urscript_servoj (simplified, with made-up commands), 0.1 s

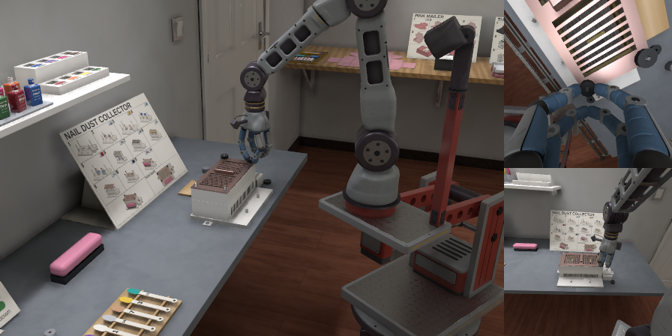R joints 47 3 130 0 47 37, 562 -264 896, -1 1 -100, 10 -100 -1, 16, tips 18 -16 146, 18 16 146, -18 5 142, -18 -5 142. Torso joints 276. Base. Camera 1489 954 1530, -55 -73 -40, -80 60 0
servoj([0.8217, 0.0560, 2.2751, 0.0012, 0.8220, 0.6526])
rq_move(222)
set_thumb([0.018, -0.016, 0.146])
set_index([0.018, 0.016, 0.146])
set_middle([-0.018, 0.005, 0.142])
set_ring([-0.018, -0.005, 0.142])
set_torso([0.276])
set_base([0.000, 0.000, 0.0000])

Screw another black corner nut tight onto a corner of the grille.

servoj([0.8138, 0.0483, 2.2811, 0.0057, 0.8230, 0.9278])
rq_move(252)
set_thumb([0.019, 0.014, 0.130])
set_index([0.018, -0.022, 0.123])
set_middle([-0.018, -0.020, 0.125])
set_ring([-0.018, 0.020, 0.125])
set_base([0.000, 0.000, -0.0001])
